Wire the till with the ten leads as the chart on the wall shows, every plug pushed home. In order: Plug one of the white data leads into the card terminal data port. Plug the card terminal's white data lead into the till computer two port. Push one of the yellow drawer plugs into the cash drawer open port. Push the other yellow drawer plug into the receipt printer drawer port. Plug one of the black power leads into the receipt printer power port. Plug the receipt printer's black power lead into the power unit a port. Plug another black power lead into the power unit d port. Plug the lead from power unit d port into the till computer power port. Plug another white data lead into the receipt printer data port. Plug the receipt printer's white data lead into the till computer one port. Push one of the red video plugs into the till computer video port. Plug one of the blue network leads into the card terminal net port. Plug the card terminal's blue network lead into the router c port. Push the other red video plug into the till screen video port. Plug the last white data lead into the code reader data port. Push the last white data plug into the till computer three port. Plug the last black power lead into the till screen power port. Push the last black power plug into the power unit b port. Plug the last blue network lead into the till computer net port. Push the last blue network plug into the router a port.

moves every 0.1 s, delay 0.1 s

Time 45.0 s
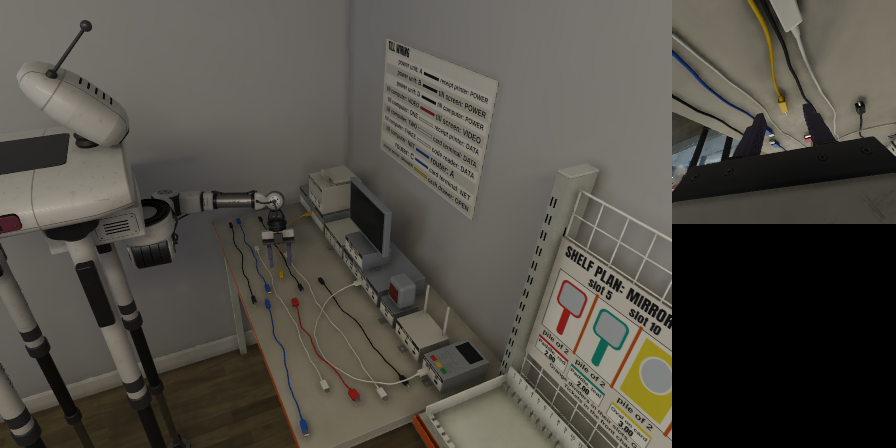C534 R455754567507591458599500515052e360696579

R500514494e501504499
R501512495
R501508497
R500506497
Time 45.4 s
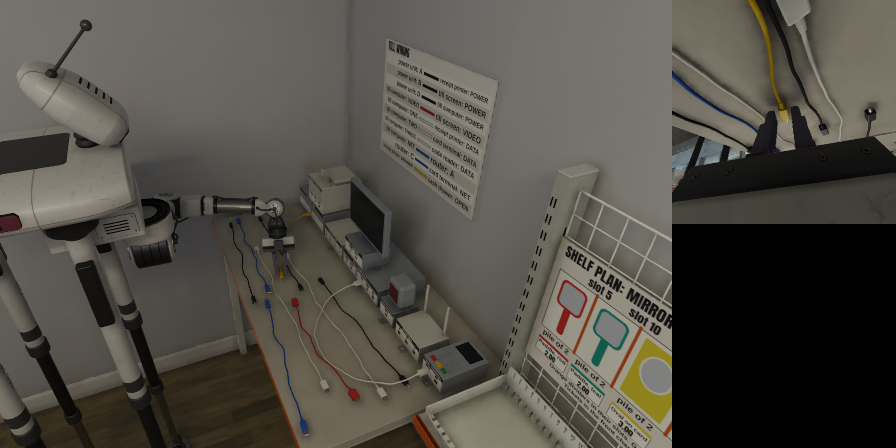C534 R455759565507591458599500515021e360698578

hold
hold
hold
R500500500500501500479
hold
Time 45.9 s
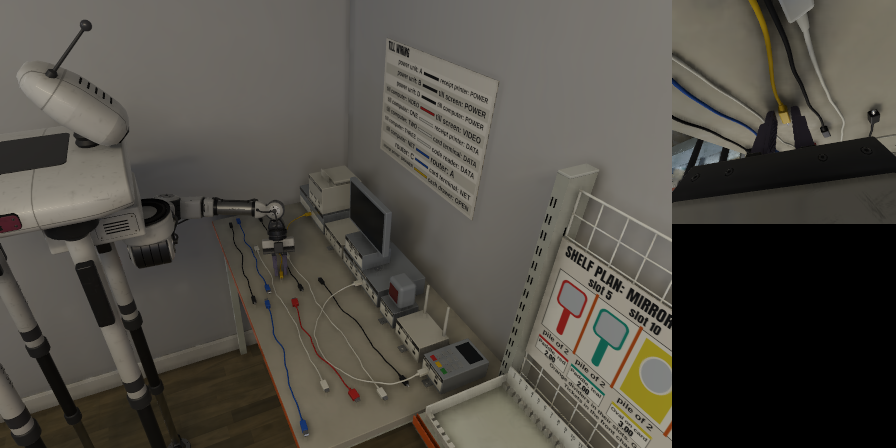C534 R455760564507591458599500515021e360699578

hold
hold
hold
hold
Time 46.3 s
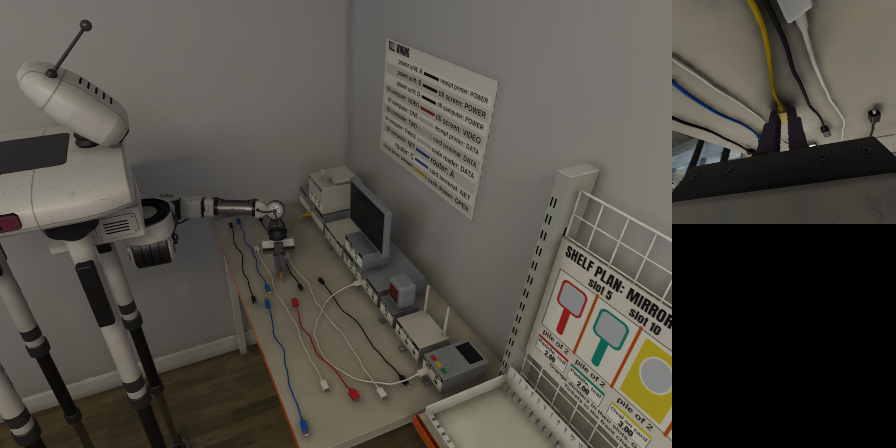C534 R455760564506591458599500514011e361699578

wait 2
R501489505500497500500
R502478510500493500500
R503472518500487500500
R503475524500483500500e492487501
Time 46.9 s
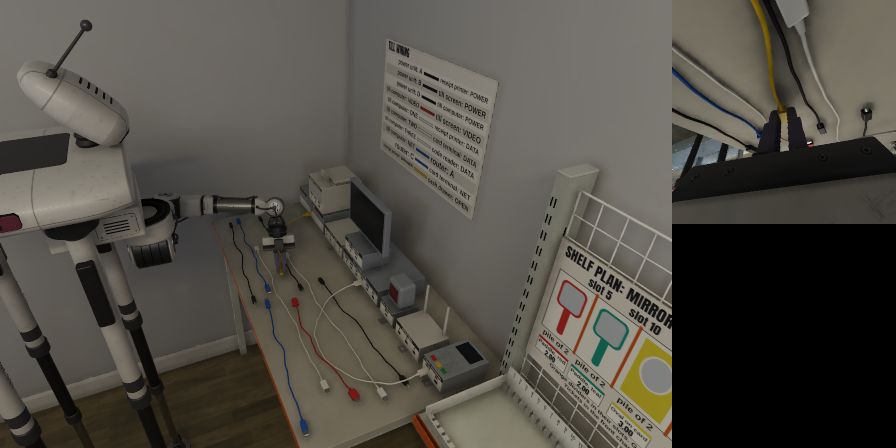C534 R456754567509591459598500520011e359696579

R503479530500481500500e493488501
R501483532500480500500e492490500
R500487534500480500500e492493499
R498490536500480500500e491495498
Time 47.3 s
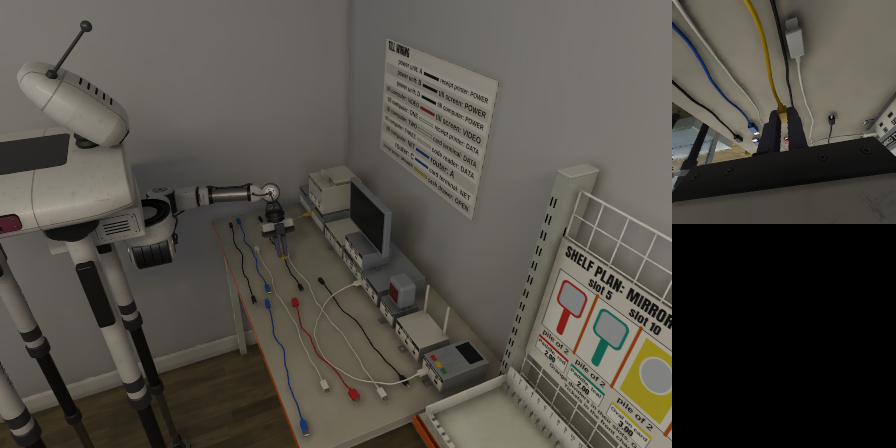C534 R457746579519591463589500546011e356692579

R498492537500480500500e492496498
R497492537500480500500e494496499
R497492537500480500500e494494499
R497492537500480500500
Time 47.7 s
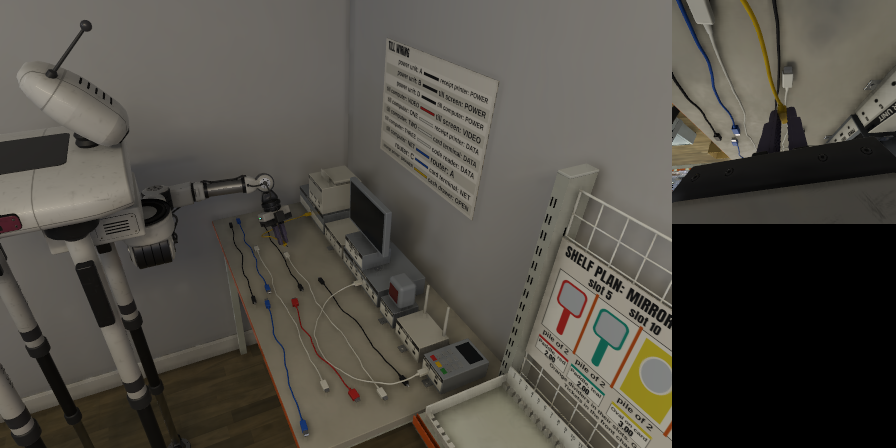C534 R456743594529591469573500568011e353690578

R498492537500480500500
R498493537500481500500
R497493537501481500500e500494501
R497492537501480500500e499490501
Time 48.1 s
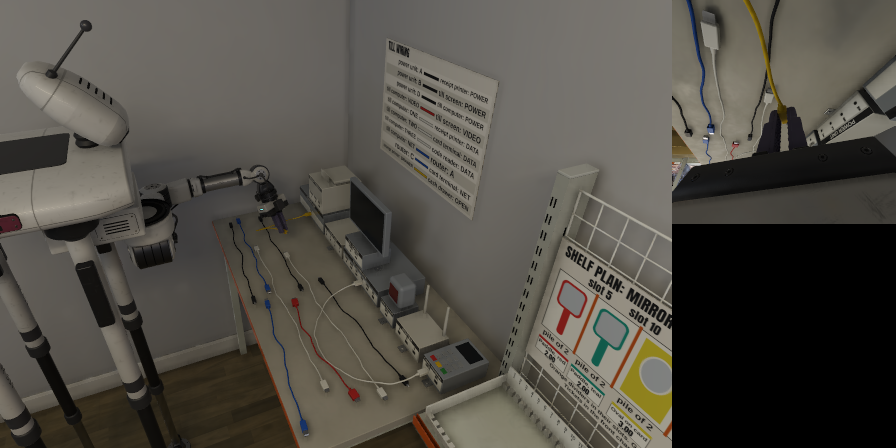C534 R455740609536591478552501586011e353688578

R496491537501480500500
R496492537500480500500
R497492537500480500500
R497492537500480500500e505492502
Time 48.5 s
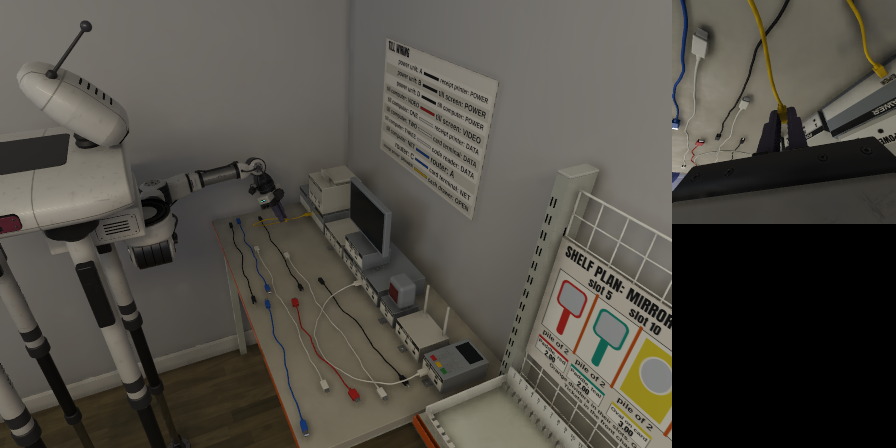C534 R454737624541591489526500597011e354685579

R497492537501480500500e508490504
R497493537501480500500e508492503
R501494537500480500500e515493505
R506494537500481500500e519491505
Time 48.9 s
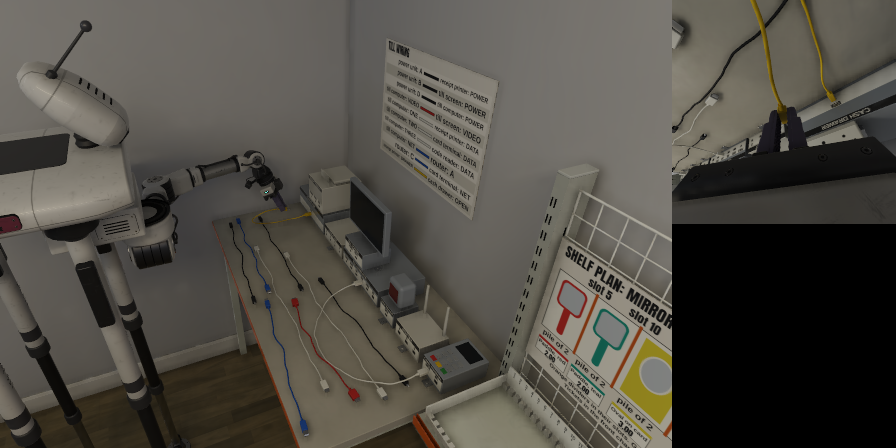C534 R453734639542591501498500600011e358682580

R515496532500481500500
R521498526501481500500
R525499519501483500500
R524500515501485500500
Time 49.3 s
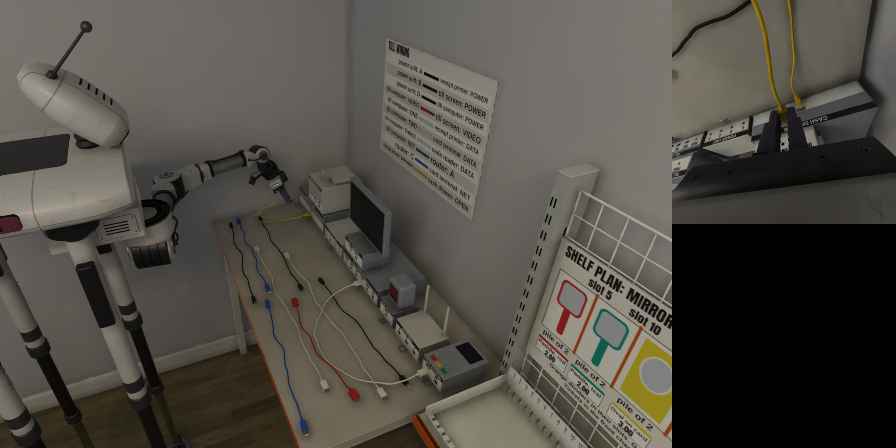C534 R459732651541591512472500596011e369680583

R520502511500490500500
R516502508500495500500
R511502505
R508501503
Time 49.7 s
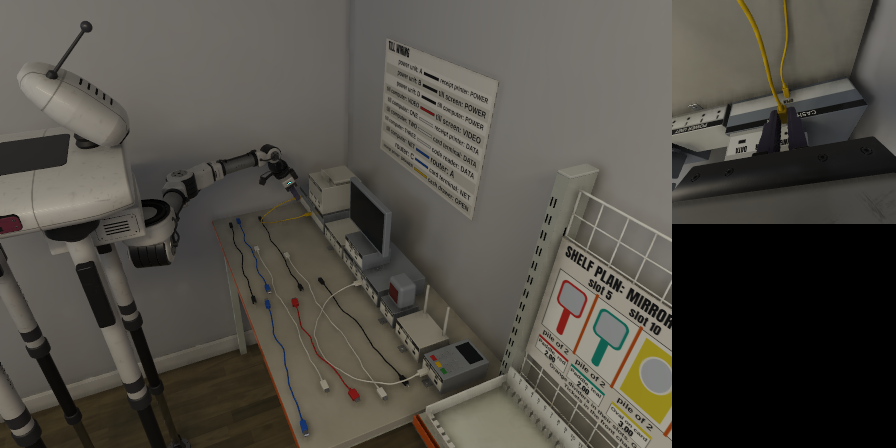C534 R467733655539591516461500592011e377680584

hold
R502500501
hold
R500500500
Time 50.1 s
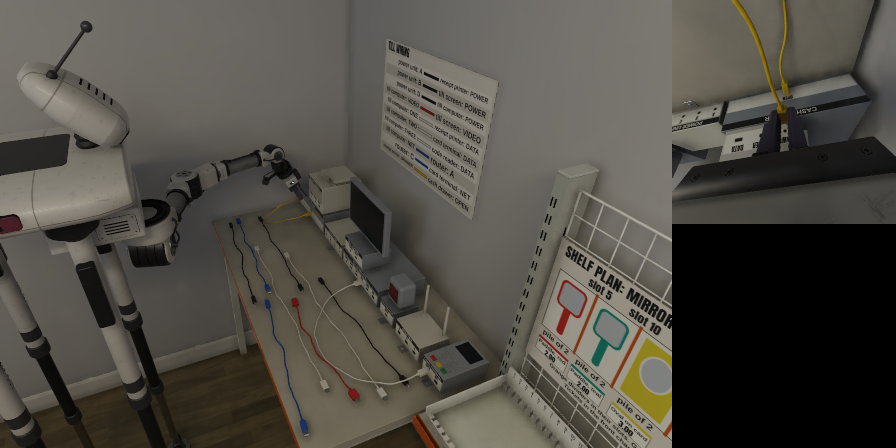C534 R469733656539591517461500592011e379680584

hold
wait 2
R504500497e501497500
R509500495499499500500e505496500
R511500497
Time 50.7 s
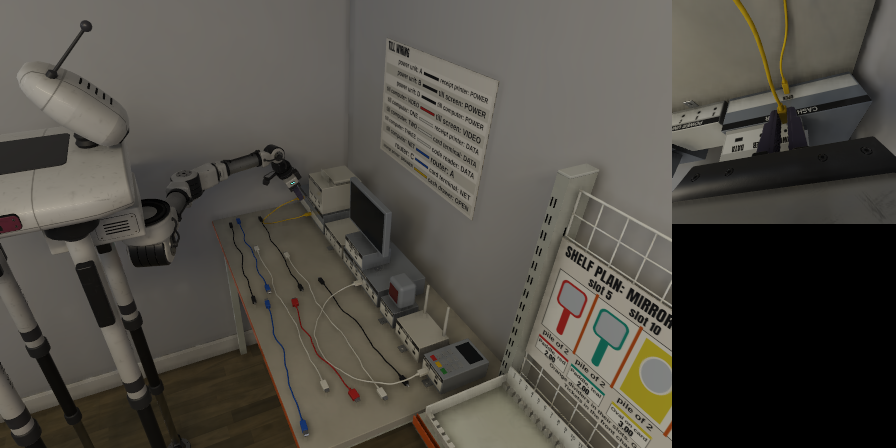C534 R470733655539591517460500592011e379679584

R510501501
R508500503
R506500502
R506500503
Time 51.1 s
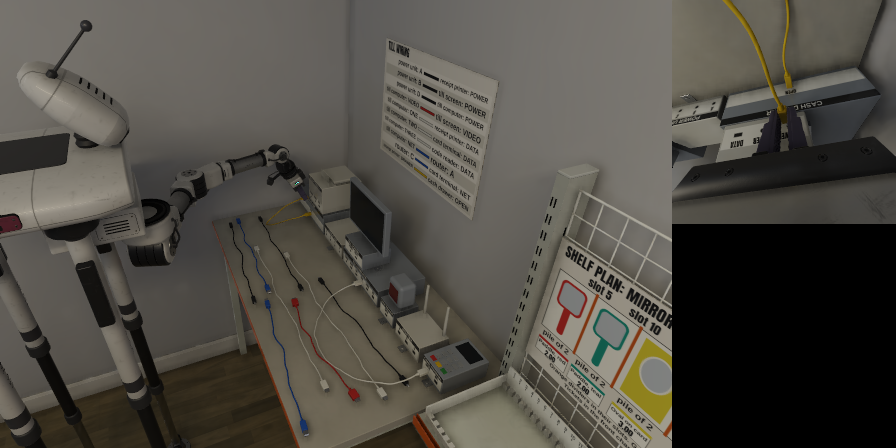C534 R473733655539591516460501592011e384679584

R508500503
R510500504
R511500504501500499500
R511500504501500498500
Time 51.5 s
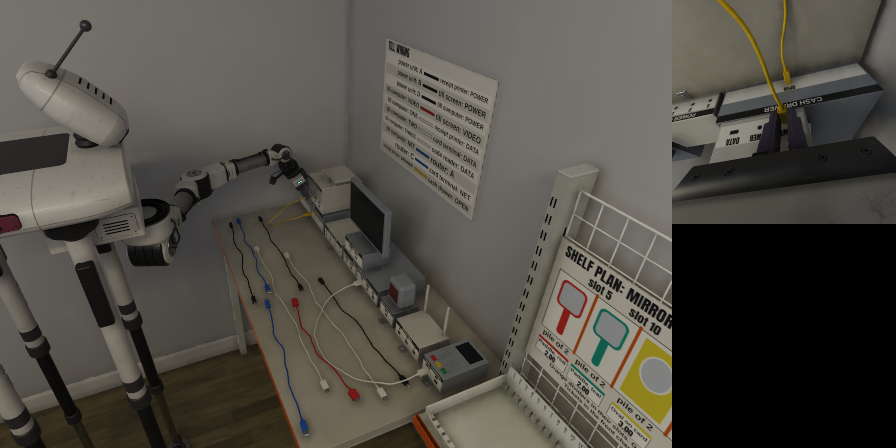C534 R475733657538591516460501592011e388679584

R513500505502500497500
hold
hold
R504500501
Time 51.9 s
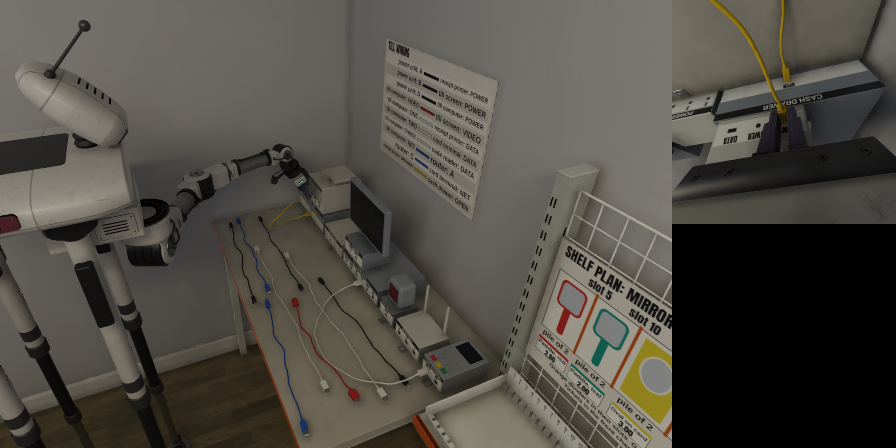C534 R477733657538591516460501592011e390680583

R501500499501500498510
R500500499501500498500
hold
hold
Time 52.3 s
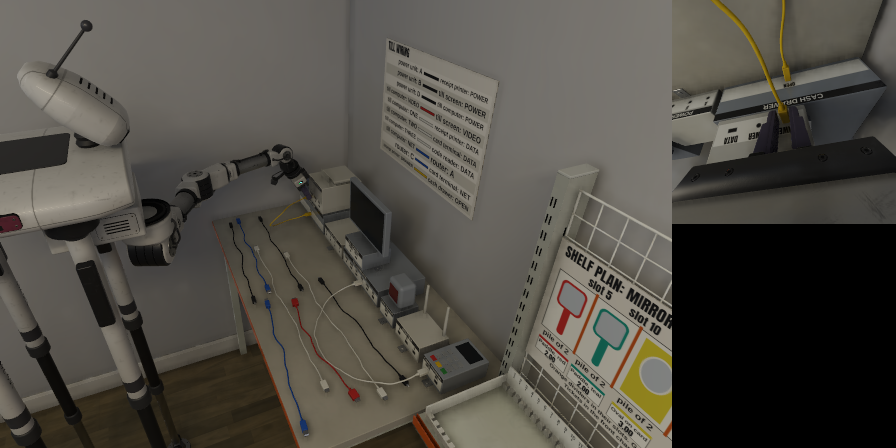C534 R477733657540590517460501592021e388680584

hold
hold
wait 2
R500499501
hold
